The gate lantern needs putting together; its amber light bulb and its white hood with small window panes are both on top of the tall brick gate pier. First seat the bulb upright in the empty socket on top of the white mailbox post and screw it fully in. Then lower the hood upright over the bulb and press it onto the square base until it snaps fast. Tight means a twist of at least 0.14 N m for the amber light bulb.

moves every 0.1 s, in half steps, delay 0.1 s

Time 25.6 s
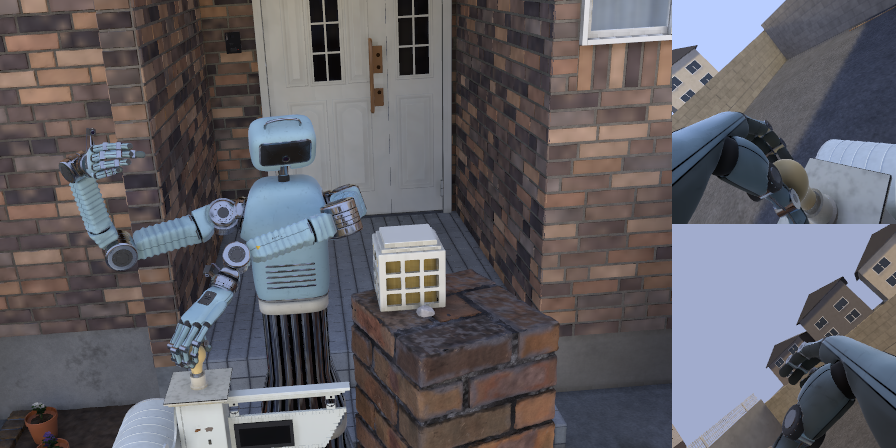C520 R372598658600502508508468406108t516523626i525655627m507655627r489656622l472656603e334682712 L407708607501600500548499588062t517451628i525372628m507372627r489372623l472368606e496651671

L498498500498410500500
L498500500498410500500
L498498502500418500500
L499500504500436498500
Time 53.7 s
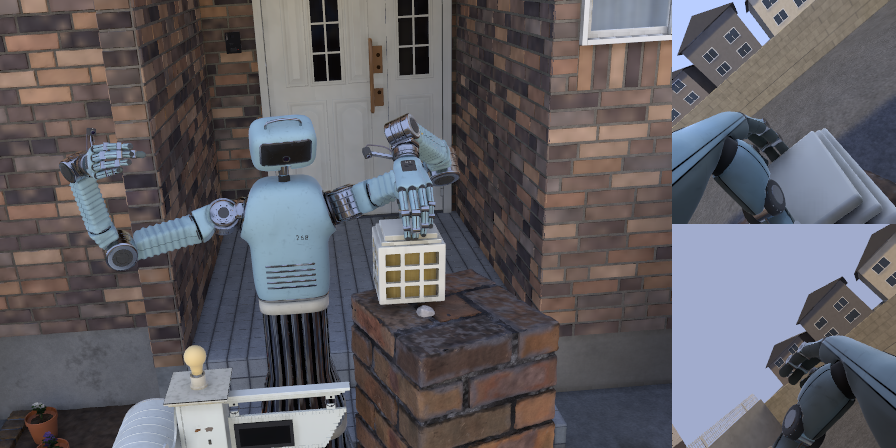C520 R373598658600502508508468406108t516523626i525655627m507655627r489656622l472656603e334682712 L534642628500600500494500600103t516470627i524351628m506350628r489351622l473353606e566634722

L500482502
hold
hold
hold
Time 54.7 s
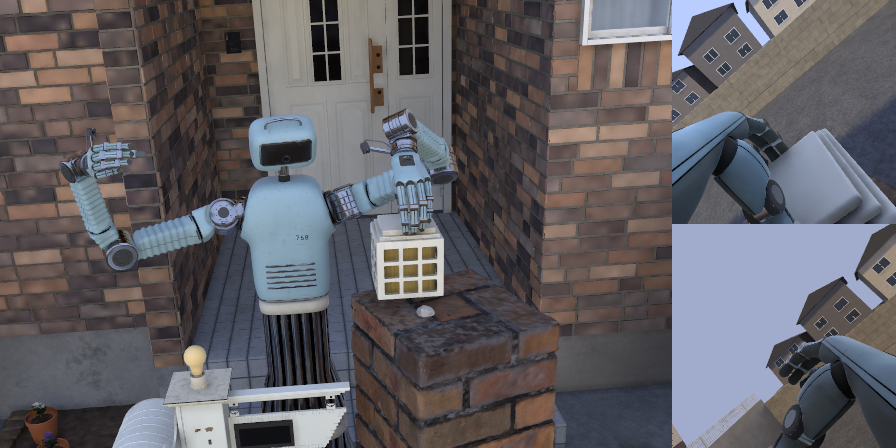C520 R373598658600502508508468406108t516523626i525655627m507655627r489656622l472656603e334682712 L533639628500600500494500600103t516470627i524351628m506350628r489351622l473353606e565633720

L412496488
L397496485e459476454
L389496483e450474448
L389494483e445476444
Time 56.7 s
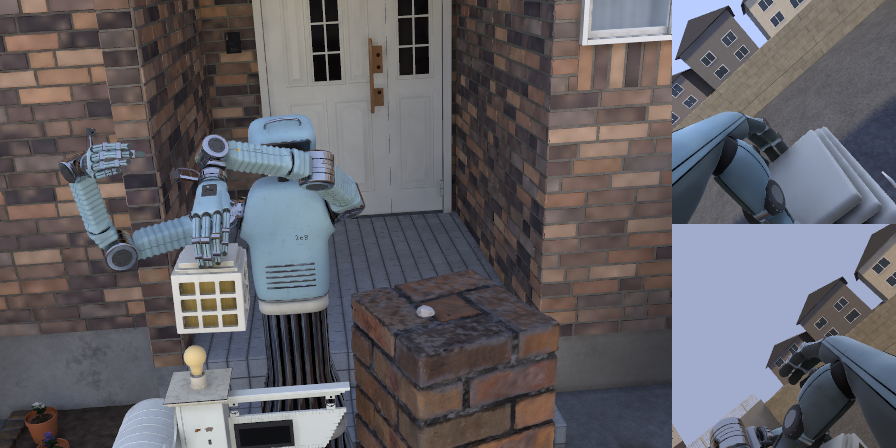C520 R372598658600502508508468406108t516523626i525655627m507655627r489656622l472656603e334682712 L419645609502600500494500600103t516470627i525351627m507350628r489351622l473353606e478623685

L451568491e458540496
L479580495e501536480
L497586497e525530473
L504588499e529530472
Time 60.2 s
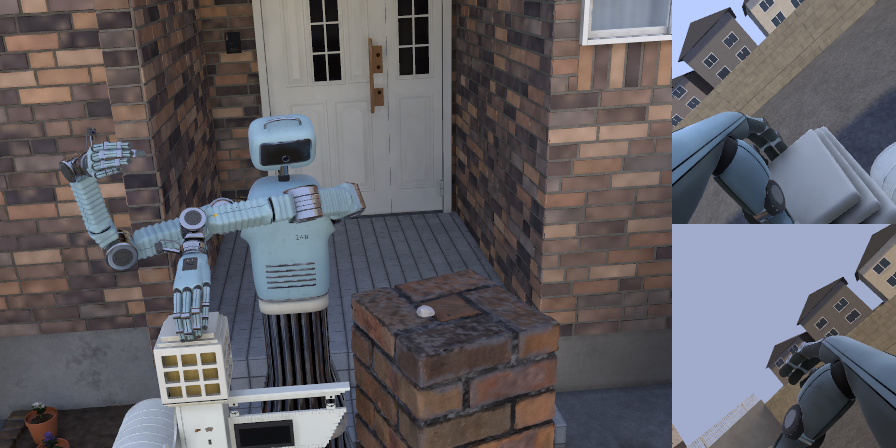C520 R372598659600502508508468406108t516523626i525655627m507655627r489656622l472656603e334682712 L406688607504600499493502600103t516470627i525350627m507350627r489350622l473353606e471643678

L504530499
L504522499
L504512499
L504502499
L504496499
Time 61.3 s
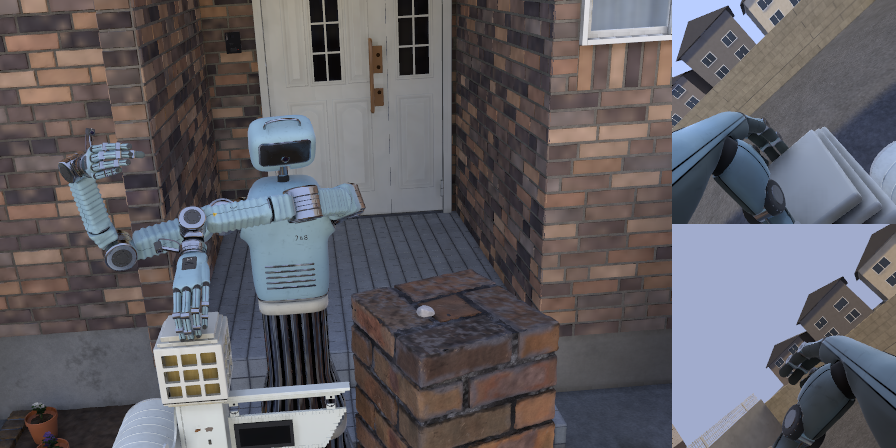C520 R372598658600502508508468406108t516523626i525655627m507655627r489656622l472656603e334682712 L406687607505600500493501600103t516470627i525350627m507350627r489351622l473353606e471643678

Lt500496500i500503501m500502500r500501500
Lt500501500i500499500m500499500r500499500l500499500
Lt500503500i500497500m500497500r500497500l500497500
L504496501t500505500i500495500m500495500r500496500l500496500
Lt499512497i500489496m500489495r500489497l500490494
Lt500509498i500493497m500493497r500491497
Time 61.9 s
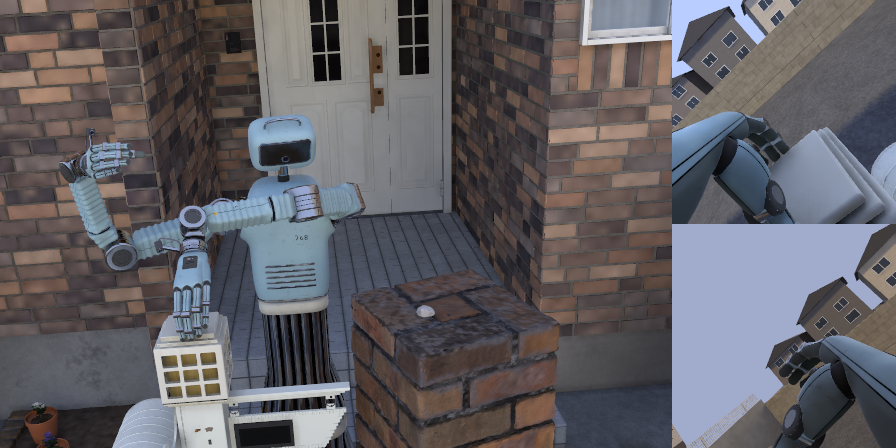C520 R372598658600502508508468406108t516523626i525655627m507655627r489656622l472656603e334682712 L407687607505600499493501600108t517473626i525348627m507347627r489349622l472350606e472643678

Lt500505498r500494498l500494495
Lt500501499
hold
hold
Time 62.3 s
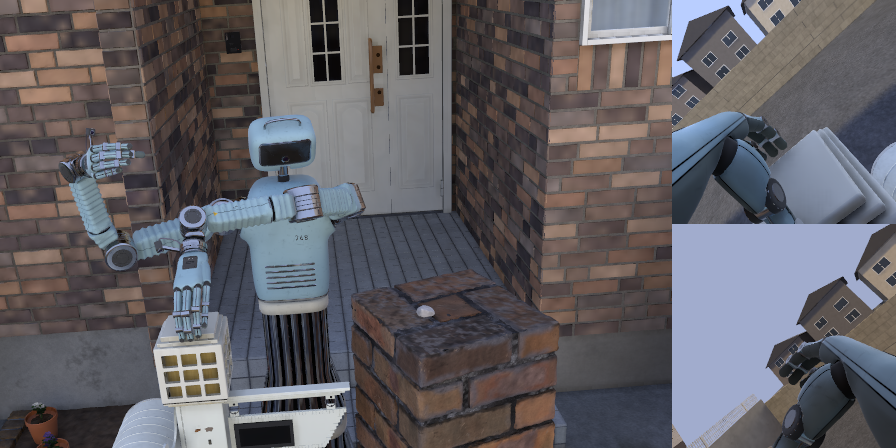C520 R372598658600502508508468406108t516523626i525655627m507655627r489656622l472656603e334682712 L407687607505600500493501600108t516483624i525340624m507339624r489339620l472341600e471643678

hold
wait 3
L500500500
hold
hold
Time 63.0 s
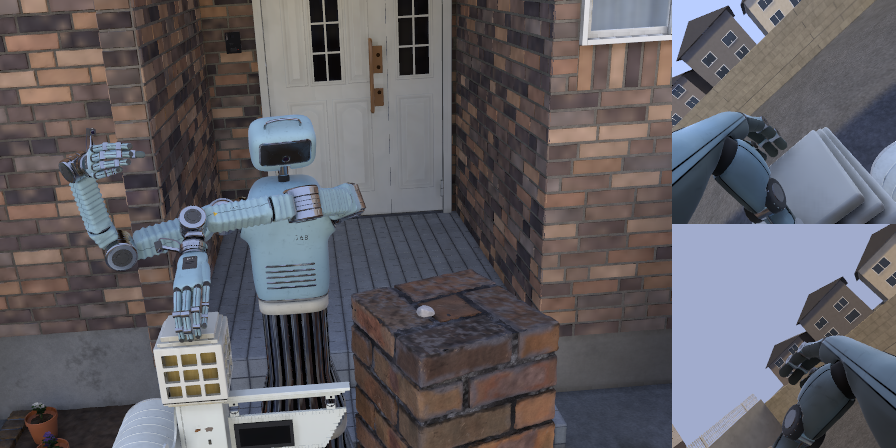C520 R372598658600502508508468406108t516523626i525655627m507655627r489656622l472656603e334682712 L407687607505600500493501600108t516483624i525340624m507339624r489339620l473342601e471643678

hold
L502500500
Lt500504497i500494496m500494496r500494496l499494493
L502494500t500505496
L502486502t500505497
L502472502
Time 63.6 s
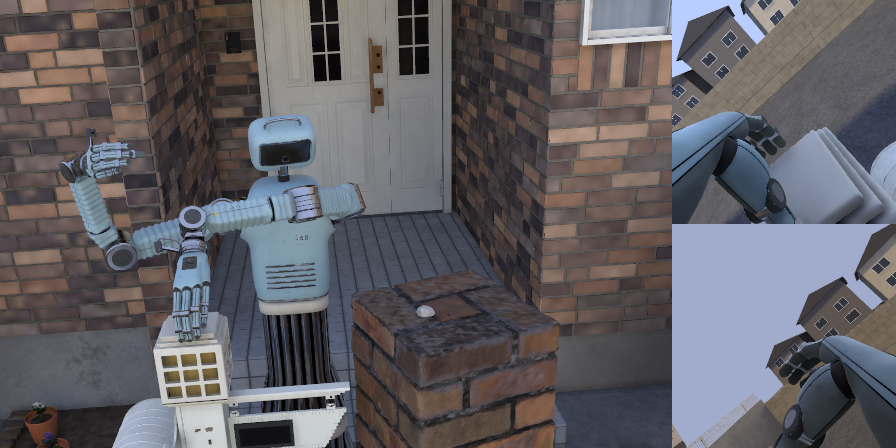C520 R372598658600502508508468406108t516523626i525655627m507655627r489656622l472656603e334682712 L406687607505600500493501600108t516486622i525335621m507335621r489335617l473340598e471643678

L504460501498500500500e498476510
L510448502494500501500
L521438505489500502500
L537434507483500502500
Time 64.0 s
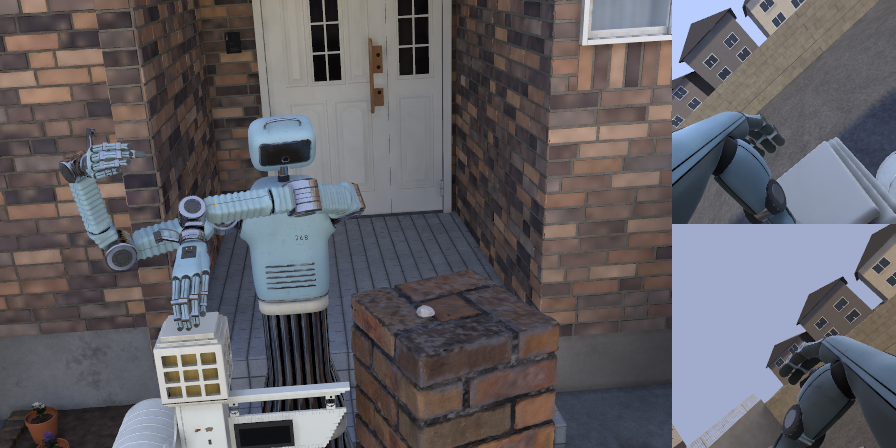C520 R372598658600502508508468406108t516523626i525655627m507655627r489656622l472656603e334682712 L407680607505600498493502600108t516489621i525334620m507333620r489333616l473339598e472638680

L552434508477500503500
L554440508477500503500
L547452509479500501500e558466507
L534468506485500501500
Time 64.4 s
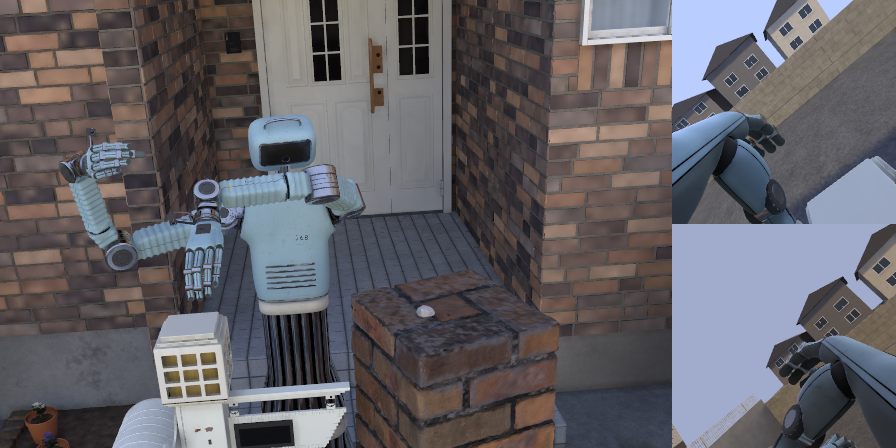C520 R373598658600502508508468406108t516523626i525655627m507655627r489656622l472656603e334682712 L416665607503598482493518598108t516489620i525334620m507333620r489333616l473339598e485630679

L520480503492500500500
L508490502
L502496500
L502498500500500500500
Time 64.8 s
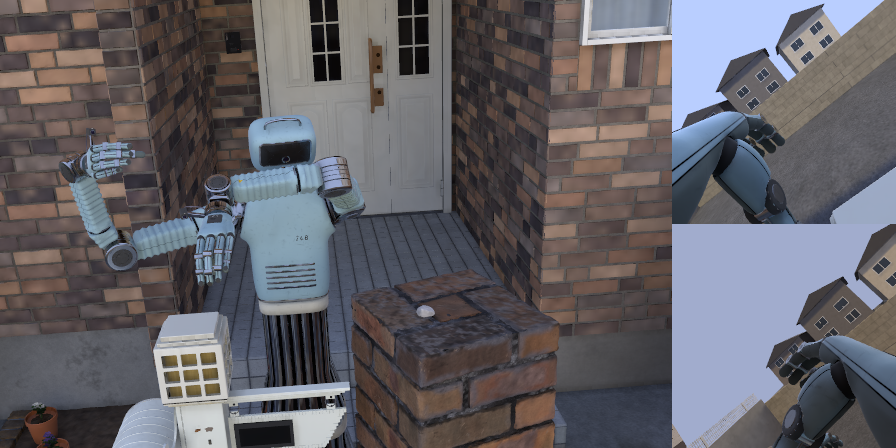C520 R372598658600502508508468406108t516523626i525655627m507655627r489656622l472656603e334682712 L421660608502597474493526596108t516489620i525334620m507333620r489333616l473339598e491626680

hold
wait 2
L500500500
hold
hold
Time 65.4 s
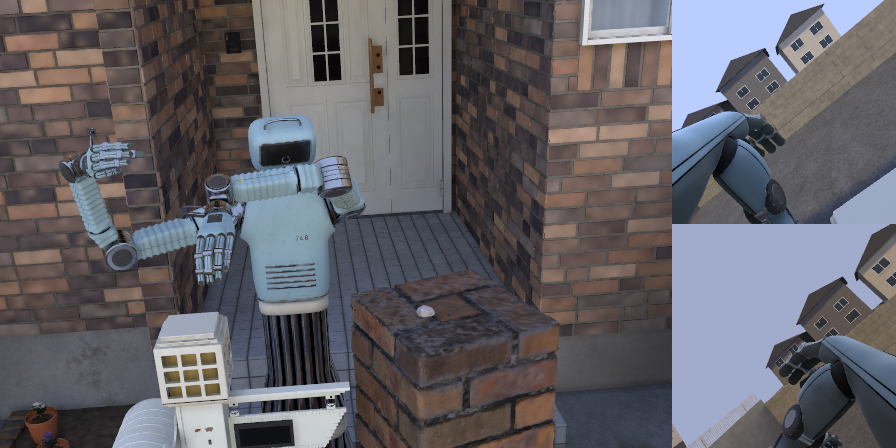C520 R372598658600502508508468406108t516523626i525655627m507655627r489656622l472656603e334682712 L421660608502597474493526596108t516489620i525334620m507333620r489333616l473339598e491626680

hold
hold
hold
hold
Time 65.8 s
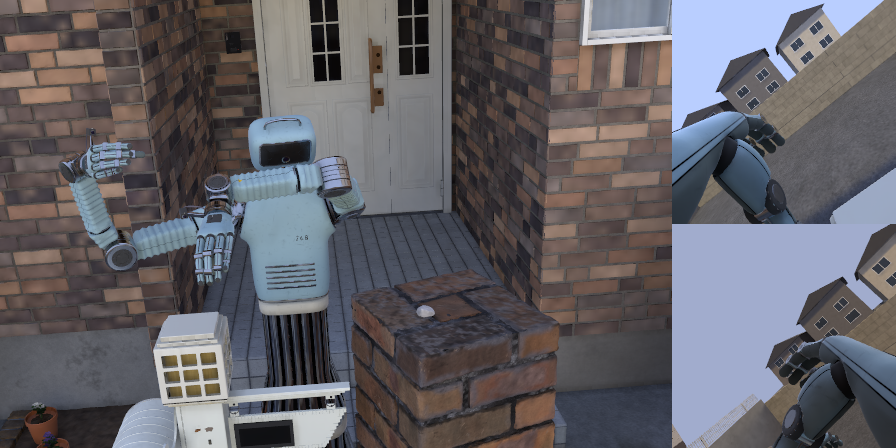C520 R372598658600502508508468406108t516523626i525655627m507655627r489656622l472656603e334682712 L421660608502597474493526596108t516489620i525334620m507333620r489333616l473339598e491626680

hold
hold
hold
hold
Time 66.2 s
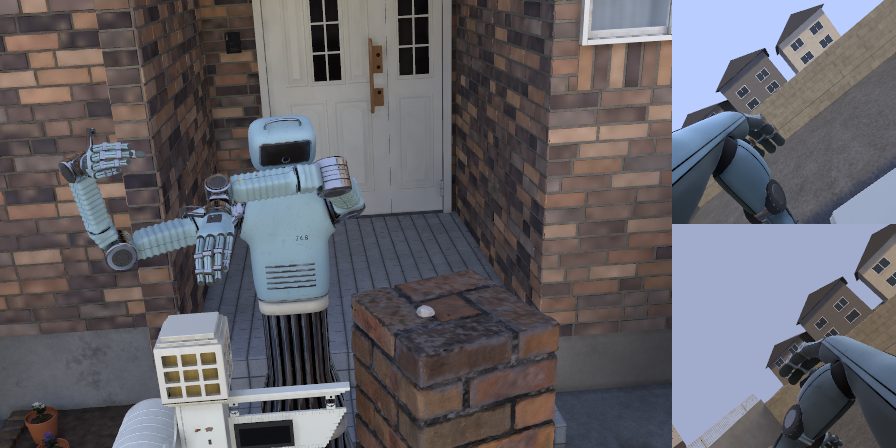C520 R372598658600502508508468406108t516523626i525655627m507655627r489656622l472656603e334682712 L421660608502597474493526596108t516489620i525334620m507333620r489333616l473339598e491626680

done
